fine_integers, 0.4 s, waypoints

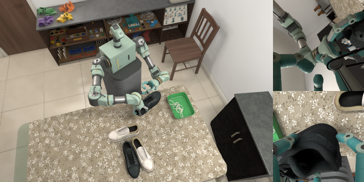R 511 -158 247, -1 21 -98, -85 -52 -10, 91, tips 0 -57 147, 46 23 146, -47 23 147. L 467 -84 375, 3 -100 2, 20 -1 -98, 9, tips 0 1 147, 16 -9 109, -16 -10 109. Base. Camera 994 -568 1564, -41 32 -85, 64 77 -1
51111,-15776,24735,-25827,14340,1692,9059,0,-5662,14655,4580,2272,14639,-4690,2275,14668,46700,-8398,37458,1799,20787,-21170,933,0,62,14708,1619,-927,10866,-1607,-959,10875,0,0,0

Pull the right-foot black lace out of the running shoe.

51127,-15735,24647,-25801,14360,1634,7539,-100,-2661,14255,2509,1035,14236,-1690,-322,13667,45265,-8253,39058,1851,20802,-21111,1036,0,-238,14608,1574,-909,10902,-1612,-968,10867,10,-70,6
